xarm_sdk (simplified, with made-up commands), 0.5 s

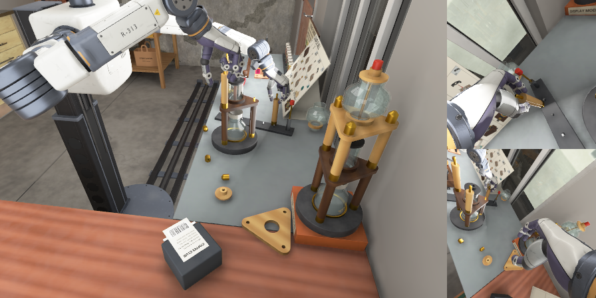R 549 -270 424, 0 0 -100, 82 57 1, 45, tips 15 17 124, 24 77 126, 7 76 126, -10 40 66, -22 39 59. L 730 179 144, 0 0 -100, -97 26 0, 22, tips 15 -26 124, 23 -62 125, 6 -64 125, -9 -41 66, -21 -39 59. Base. Camera 648 -932 710, -11 78 -61, 99 14 0
right.set_servo_cartesian([549.2, -269.5, 423.9, 179.6, -0.1, 124.8])
right.set_gripper_position(395)
right.move_thumb(15.0, 17.1, 124.4)
right.move_index(24.0, 77.1, 125.7)
right.move_middle(6.7, 76.3, 125.6)
right.move_ring(-9.9, 40.2, 66.1)
right.move_little(-21.6, 39.1, 59.3)
left.set_servo_cartesian([730.3, 179.3, 144.2, 180.0, -0.1, -105.1])
left.set_gripper_position(194)
left.move_thumb(15.2, -26.0, 124.4)
left.move_index(23.4, -62.0, 125.3)
left.move_middle(5.9, -63.6, 125.0)
left.move_ring(-9.4, -40.6, 65.7)
left.move_little(-21.2, -39.0, 59.5)
base.move(0.0, 0.0, 0.0)

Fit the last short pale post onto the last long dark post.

right.set_gripper_position(393)
right.move_thumb(15.2, 17.2, 124.4)
right.move_index(23.9, 77.2, 125.7)
right.move_middle(6.7, 76.4, 125.5)
right.move_ring(-10.0, 39.9, 66.0)
right.move_little(-21.3, 39.4, 58.6)
left.set_servo_cartesian([730.3, 179.4, 144.4, 180.0, -0.1, -105.1])
left.set_gripper_position(35)
left.move_thumb(16.1, -35.4, 122.5)
left.move_index(23.6, -58.3, 124.7)
left.move_middle(5.8, -60.4, 123.9)
left.move_ring(-10.4, -40.6, 62.7)
left.move_little(-21.2, -39.0, 57.5)
base.move(0.0, -0.2, 0.0)
